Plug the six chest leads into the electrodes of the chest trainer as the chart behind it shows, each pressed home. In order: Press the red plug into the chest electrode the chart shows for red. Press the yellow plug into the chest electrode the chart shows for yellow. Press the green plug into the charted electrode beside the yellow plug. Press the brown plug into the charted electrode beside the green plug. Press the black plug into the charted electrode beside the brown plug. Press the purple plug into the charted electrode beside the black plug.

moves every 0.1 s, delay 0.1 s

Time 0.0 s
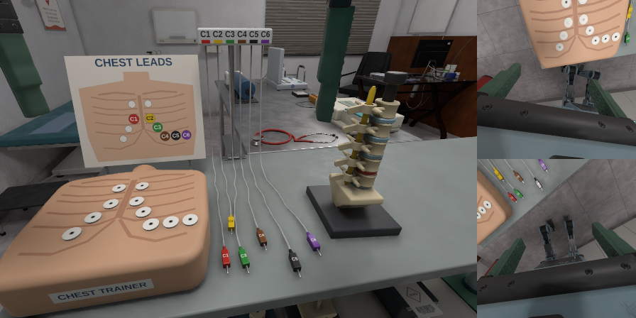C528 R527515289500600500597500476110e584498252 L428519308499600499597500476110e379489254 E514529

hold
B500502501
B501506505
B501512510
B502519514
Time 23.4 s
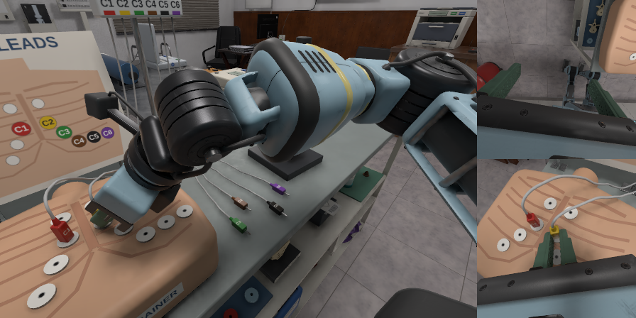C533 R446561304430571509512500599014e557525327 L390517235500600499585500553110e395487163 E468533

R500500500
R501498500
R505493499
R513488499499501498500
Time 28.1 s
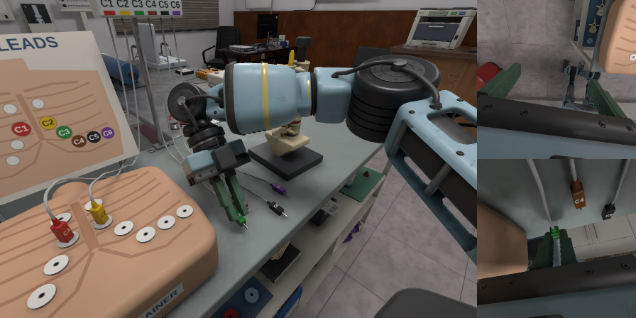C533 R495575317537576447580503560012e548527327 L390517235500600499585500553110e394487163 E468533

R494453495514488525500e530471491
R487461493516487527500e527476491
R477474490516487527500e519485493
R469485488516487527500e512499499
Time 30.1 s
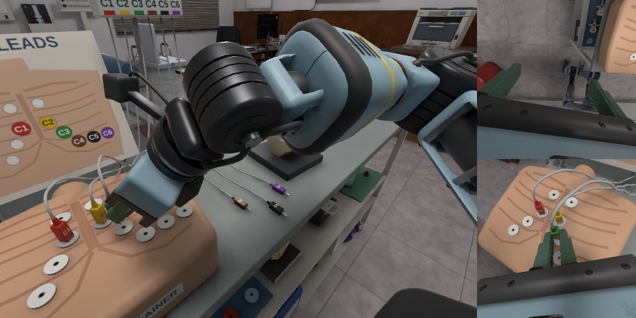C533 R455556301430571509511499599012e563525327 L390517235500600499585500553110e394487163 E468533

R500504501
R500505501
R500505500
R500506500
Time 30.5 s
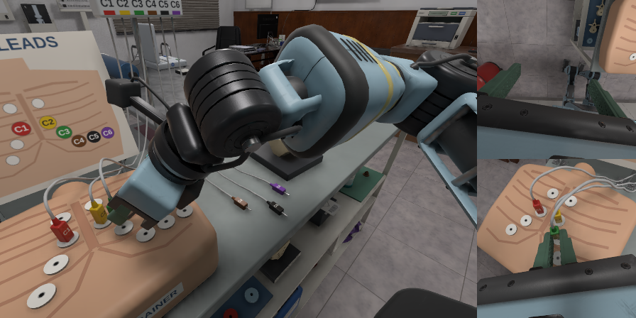C533 R455557301430571509511499599012e564526327 L390517235500600499585500553110e394487163 E468533

R500506500
R500505500
hold
hold
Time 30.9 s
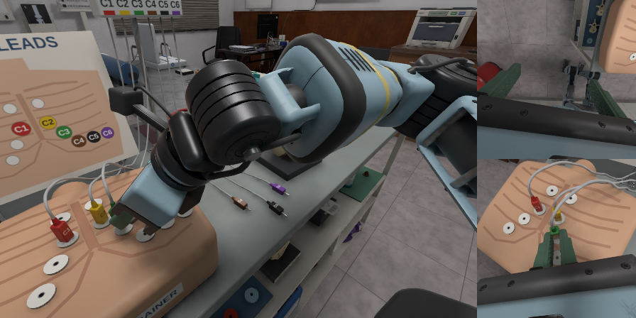C533 R455559301430571509511499599012e564527327 L390517235500600499585500553110e394487163 E468533

hold
R500505500
R500509500
R500511500
R500513500
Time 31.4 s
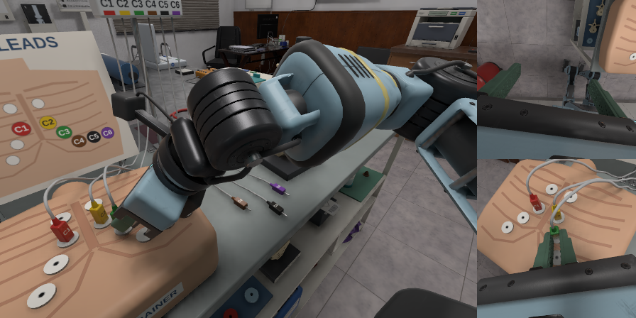C533 R455561302429570509512499599012e564528327 L390517235500600499585500553110e394487163 E468533

R500512500
R499514500
hold
R499513500
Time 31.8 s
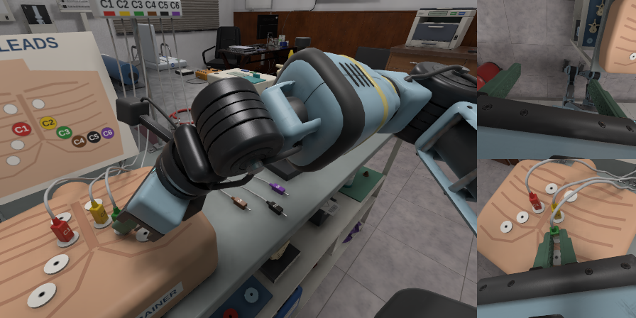C533 R455562302428569509512499599012e564530328 L390517235500600499585500553110e394488163 E468533

R499508500
R499504500
R499500500
R500498500
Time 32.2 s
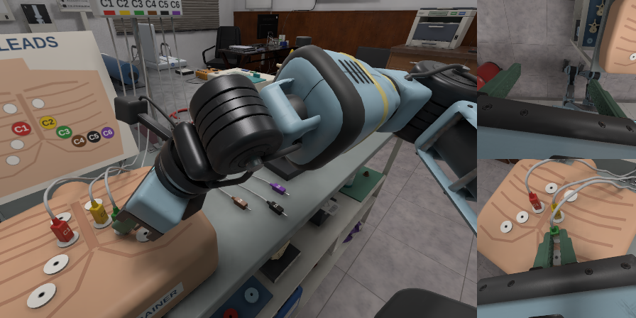C533 R455561301429570509512499599012e564529328 L390517235500600499585500553110e394487163 E468533

hold
R500497500
hold
hold
R500500500500500500500
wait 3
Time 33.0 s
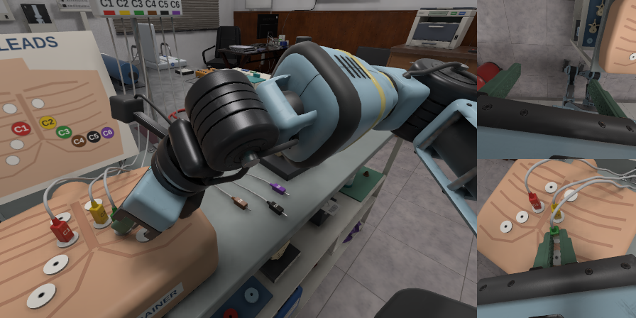C533 R455561301430571509511499599012e563528327 L390517235500600499585500553110e395487163 E468533

R500500500500500500512
hold
hold
hold
R502499500
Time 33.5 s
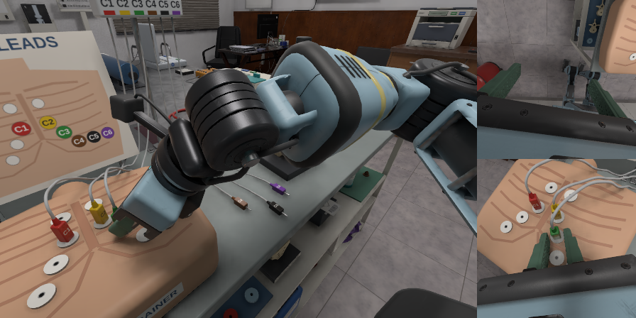C533 R455561301430571509511499599024e563528327 L390517235500600499585500553110e394487163 E468533

R505494499
R511488500499500499500
R520485502498502496500
R528485508495504490500
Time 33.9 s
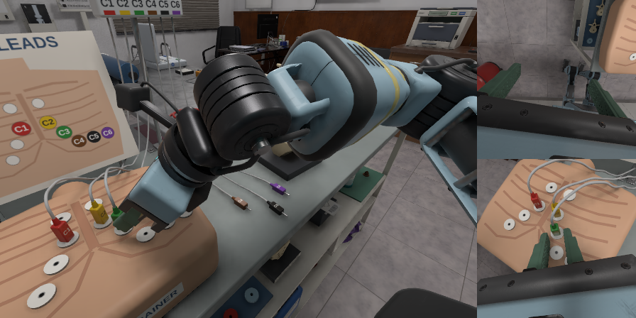C533 R458558301431572508512500599024e566527327 L390517235500600499585500553110e395487163 E468533

R533488514492506482500
R533495519489508475500
R530500520488509472500e490486497
R527503520487509472500e484488498
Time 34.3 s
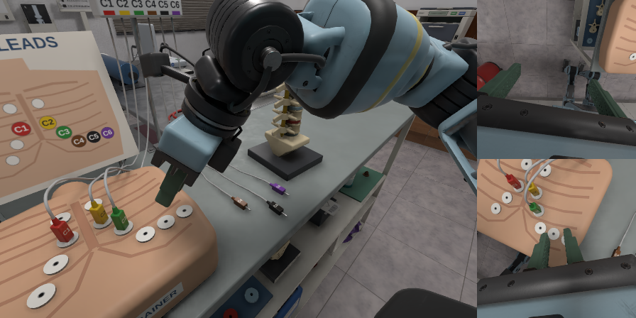C533 R472554308455589503523508597024e570522325 L390517235500600499585500553110e394487163 E468533

R526505521487510471500e480490499
R525506521487510471500e477494500
R525506521488509471500e475496500
R524507521488509471500e474499500
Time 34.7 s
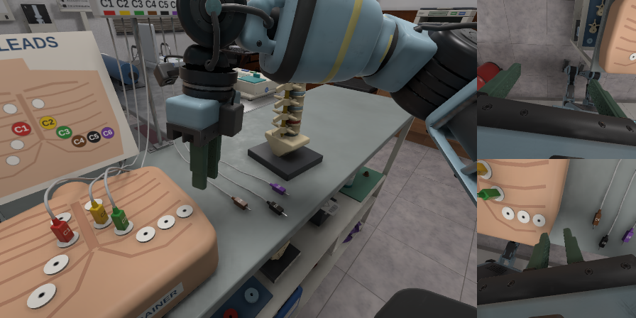C533 R483555317495599488541513590024e562518325 L390517235500600499585501553110e394487163 E468533

R523508521488510472500e473503501
R521512520488509473500e472502500
R517519517489507476500e473494496
R512524514491507478500e470487491
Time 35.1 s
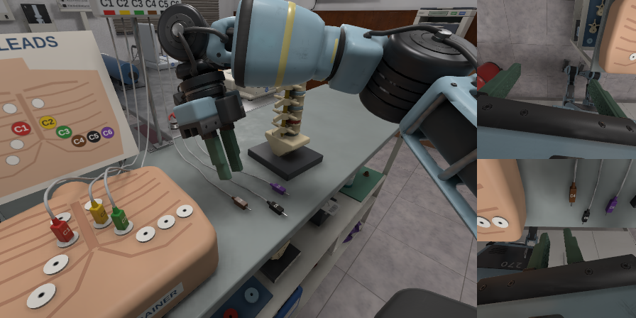C533 R493560325531589467557509581024e551519325 L390517235500600499585501553110e394487163 E468533

R509530513493506481500e466493492
R506535512494505483500e465503493
R504531508495504488500e474510497
R501520504498502494500e485510500
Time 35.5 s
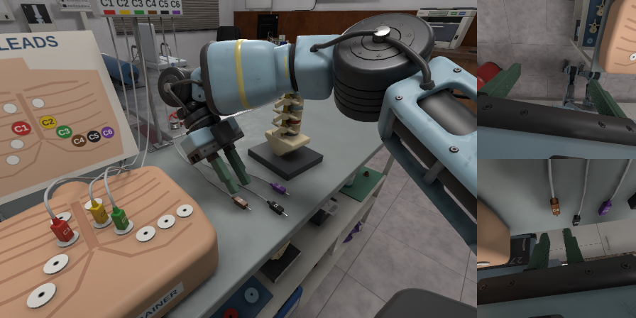C533 R496573331551573454566501575024e537517321 L390517235500600499585500553110e395487163 E468533

R501509502e493503500
Re498500500
R500500500
R500501500500500500500
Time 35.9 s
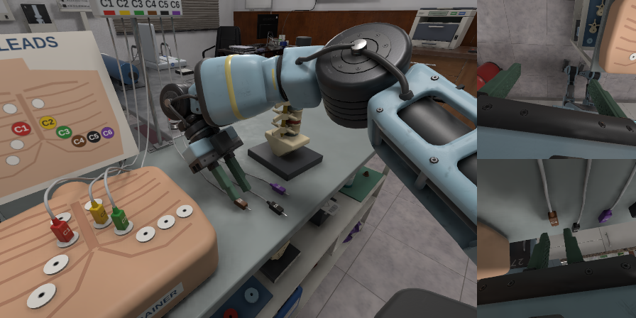C533 R496577331552571453567500575024e533519321 L390517235500600499585500553110e394487163 E468533

hold
R499504500500502500500
R499509500500503499500
R500512501500503499500e503513505
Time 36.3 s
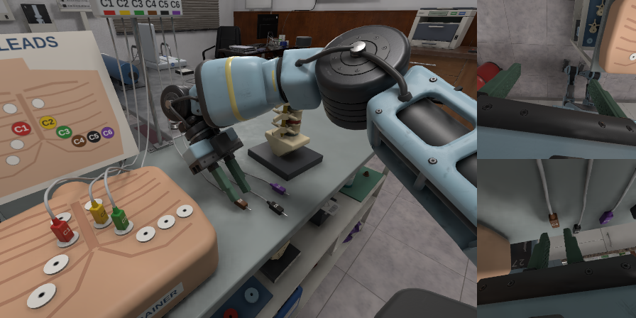C533 R496578331552571452568500573024e533520322 L390517235500600499585500553110e394487163 E468533

R500511500
R501509500
R500506500
R500504500
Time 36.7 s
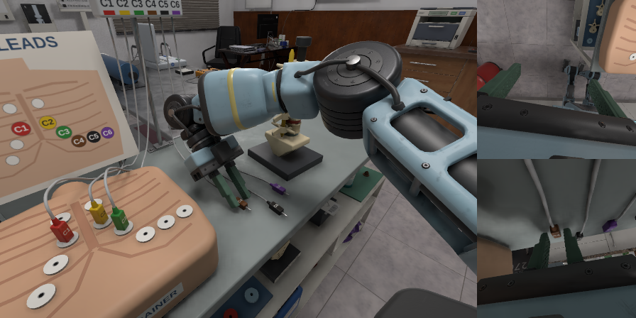C533 R496582332551571451569500572024e534524323 L390517235500600499585500553110e394487163 E468533

hold
hold
hold
R500499500500500500476
hold
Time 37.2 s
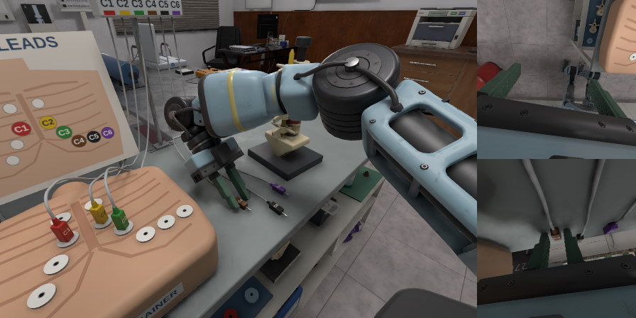C533 R496583332551571451569500572024e534524323 L390517235500600499585500553110e394487163 E468533

R500500500
hold
R500497500500500501500
R499490499500499502500
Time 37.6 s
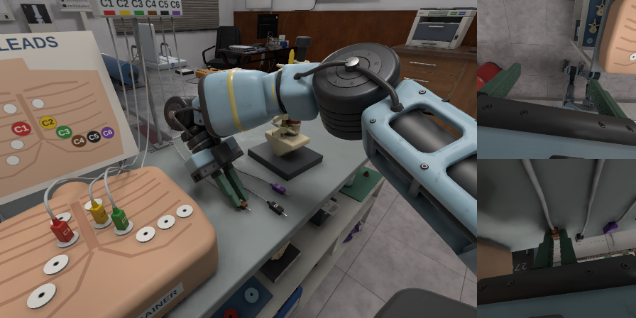C533 R496583332551571451569500572012e534524323 L390517235500600499585500553110e394487163 E468533

R496477496502498506500
R493463492506496512500
R490454489509493519500e531468494
R487452486512491525500e538471494
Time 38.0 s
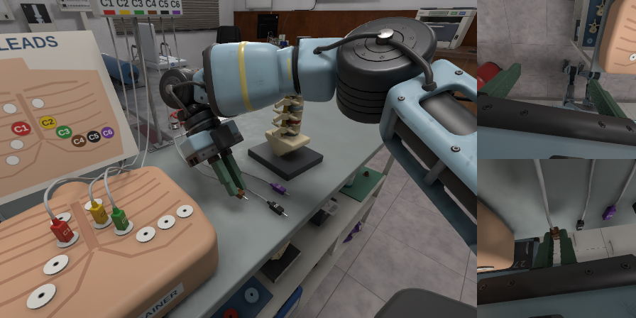C533 R494571329543580458565504576012e539517322 L390517235500600499585500553110e395487163 E468533

R483458483513491528500e541483497
R480471480513490529500e537500503
R478483478513490529500e532515508
R476490476512490529500e527521509
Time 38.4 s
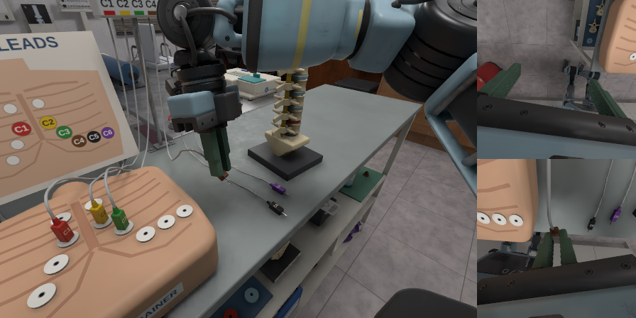C533 R486555321510598481549512586012e555510321 L390517235500600499585500553110e394487163 E468533

R475492476512490529500e521524509
R474493476513490529500e519519506
R474495476513490529500e519514503
R475497476513490528500e518512502
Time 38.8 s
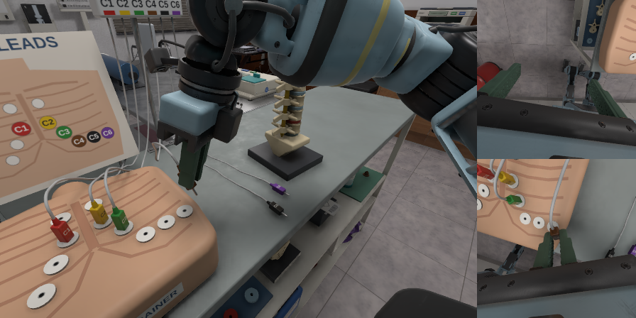C533 R475552311469595499530511595012e565519325 L390517235500600499585500553110e394487163 E468533

R476501477512491526500e514512502
R478508479510492523500
R482512483507493518500
R488510488505495512500
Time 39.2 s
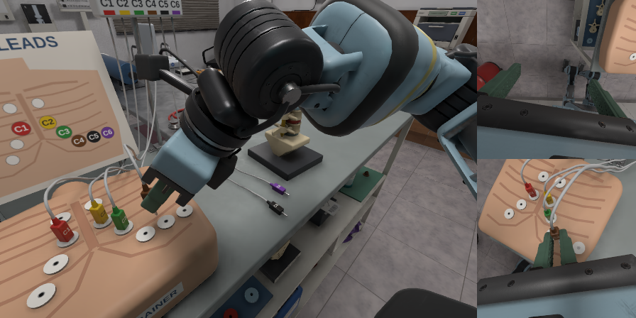C533 R466553301436576508515503599012e571524326 L390517235500600499585500553110e394487163 E468533

R494507494503498506500
R498503498
hold
R500500500500500500500
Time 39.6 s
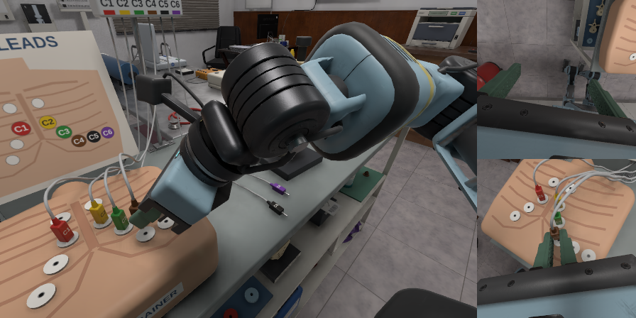C533 R463556299430571508512500599012e571528326 L390517235500600499585500553110e395487163 E468533

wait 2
R500503500
R500506500
R500506500
R500505500
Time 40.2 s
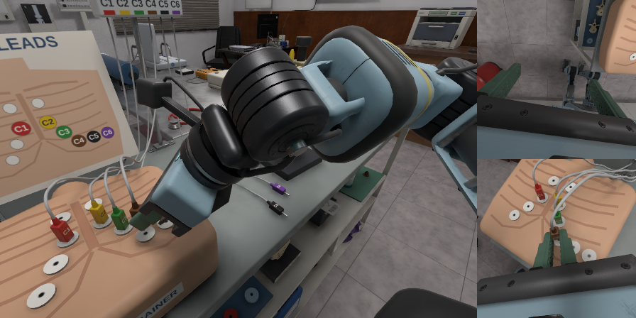C533 R463557299430571508512500599012e571528327 L390517235500600499585500553110e395487163 E468533

R500506500
R500507500
R499505500
hold
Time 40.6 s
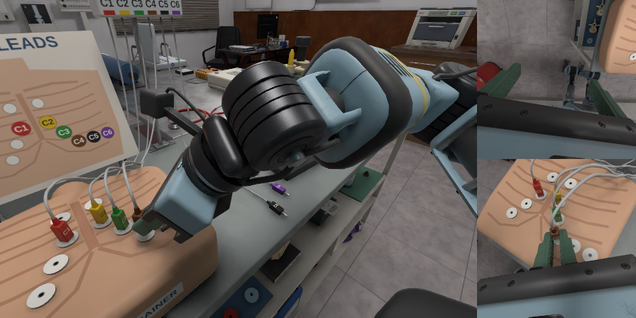C533 R463559299429570508512500599012e571530327 L390517235500600499585500553110e394487163 E468533

hold
R499506500
R499509500
R499512500
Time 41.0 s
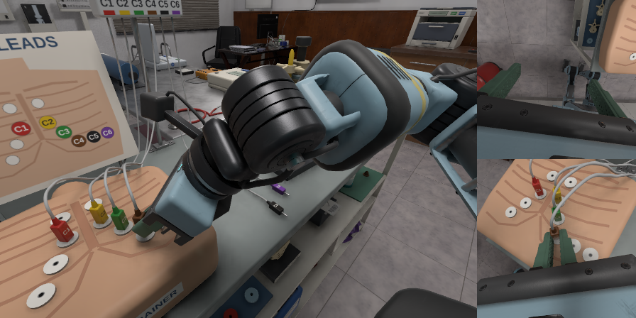C533 R463560299430571509512500599012e571530327 L390517235500600499585500553110e394487163 E468533

R499514500
R499514500e499503501
R499514500e498503501
Re496503501
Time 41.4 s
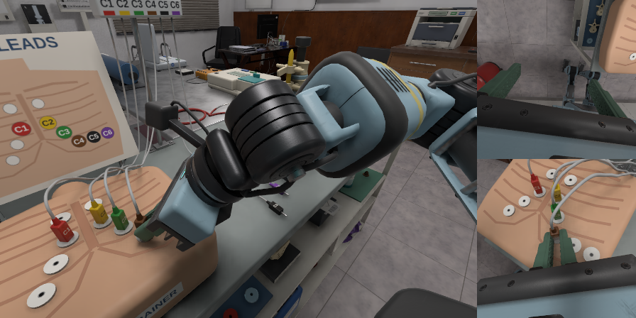C533 R463562299428569509512500599012e571532327 L390517235500600499585500553110e394487163 E468533

R499513500
R499509500
R499504500
R499501500
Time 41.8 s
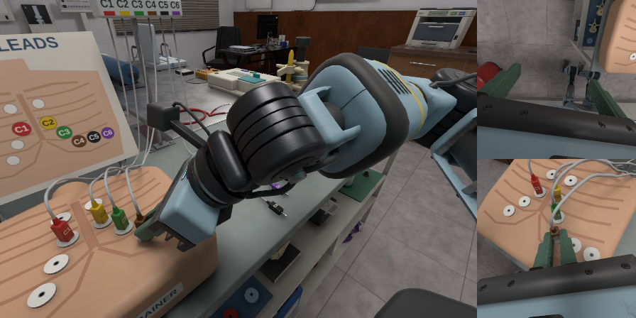C533 R463562299428569509512500599012e572531327 L390517235500600499585500553110e394487163 E468533

R499498500
hold
hold
R500500500500500500500
